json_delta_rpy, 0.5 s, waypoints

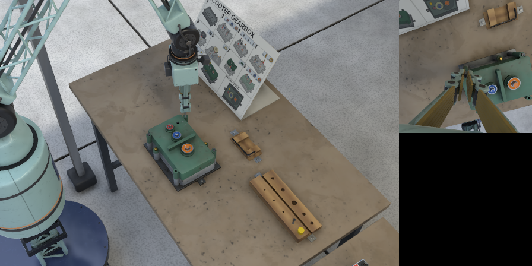R 616 -130 145, 0 0 -100, -42 -91 0, 7. Camera 6 -1146 1547, 33 50 -80, 84 -55 0

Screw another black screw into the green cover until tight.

{"arm": {"position": {"x": 0.0, "y": 0.1, "z": -10.1}, "rotation": {"roll": 0.0, "pitch": -0.1, "yaw": 0.0}, "grip": 0.00}}
